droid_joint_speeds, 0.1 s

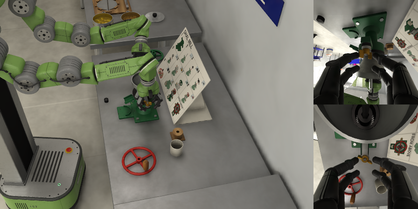R joints -5 44 44 15 50 -126 33, 679 -121 152, 2 9 -100, 95 30 5, 32, tips 18 -24 146, 18 24 146, -18 23 146, -18 -23 147. L joints 9 24 40 41 105 -132 -123, 622 74 165, 2 -82 -58, 100 3 -1, 31, tips 18 24 147, 18 -24 147, -18 -23 146, -18 24 147. Torso joints 677. Base. Camera 761 -1245 1290, -3 70 -71, 100 5 1

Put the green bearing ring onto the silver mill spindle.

[0.05, 0.16, -0.19, 0.19, 0.14, -0.32, 0.16, 0.72, 0.003, -0.027, -0.007, 0.000, 0.030, -0.001, 0.000, 0.037, -0.001, 0.000, -0.029, 0.001, 0.11, -0.12, 0.22, 0.06, 0.14, -0.15, 0.20, 0.73, 0.000, 0.020, 0.000, 0.000, -0.017, 0.001, 0.000, -0.027, 0.009, 0.000, 0.021, 0.000, 0.007, 0.000, 0.000, 0.00]
